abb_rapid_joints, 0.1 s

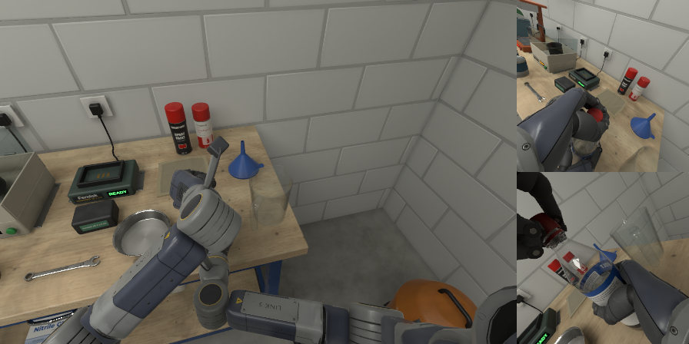R joints 13 25 -81 83 -56 -73 171, 551 21 991, 85 48 -22, 50 -87 1, 32, tips 16 23 122, 21 71 123, 5 70 124, -12 75 121, -27 91 108. L joints 0 44 -54 104 -18 -101 121, 544 -10 1128, 65 -44 -62, -56 -83 0, 0, tips 17 -45 121, 21 -54 123, 6 -52 123, -11 -47 60, -21 -42 51. Torso joints 667. Camera 115 -20 1534, 71 -18 -68, -24 -97 0
T_ROB_R: MoveAbsJ [13.5,25.1,-80.8,83.2,-56.3,-73.3,171.4], vmax, fine, tool0;
T_ROB_R: g_MoveTo 32.3;
T_ROB_R: Set_thumb [16.0,23.1,121.8];
T_ROB_R: Set_index [21.1,70.7,123.5];
T_ROB_R: Set_middle [4.7,70.1,124.4];
T_ROB_R: Set_ring [-12.0,75.3,121.5];
T_ROB_R: Set_little [-27.0,91.3,108.5];
T_ROB_L: MoveAbsJ [-0.2,44.2,-54.5,104.0,-18.2,-101.3,121.0], vmax, fine, tool0;
T_ROB_L: g_MoveTo 0.0;
T_ROB_L: Set_thumb [16.9,-44.8,120.6];
T_ROB_L: Set_index [21.3,-53.8,122.7];
T_ROB_L: Set_middle [6.1,-52.4,122.8];
T_ROB_L: Set_ring [-10.9,-46.6,60.2];
T_ROB_L: Set_little [-21.3,-41.6,50.6];
Set_torso [667.0];

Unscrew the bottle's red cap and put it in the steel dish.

T_ROB_R: MoveAbsJ [13.7,24.9,-80.9,83.4,-56.4,-73.0,172.1], vmax, fine, tool0;
T_ROB_R: g_MoveTo 17.2;
T_ROB_R: Set_thumb [19.0,65.1,104.8];
T_ROB_R: Set_index [20.6,54.2,119.9];
T_ROB_R: Set_middle [4.9,59.1,120.4];
T_ROB_R: Set_ring [-11.5,66.2,119.5];
T_ROB_R: Set_little [-27.6,87.6,109.9];
T_ROB_L: MoveAbsJ [-10.0,48.6,-51.1,94.2,-25.3,-112.8,131.1], vmax, fine, tool0;
T_ROB_L: Set_thumb [20.4,-82.9,94.5];
T_ROB_L: Set_index [19.4,-35.2,113.2];
T_ROB_L: Set_middle [4.1,-30.2,108.3];
T_ROB_L: Set_ring [-11.2,-45.6,60.1];
T_ROB_L: Set_little [-20.9,-40.8,51.4];
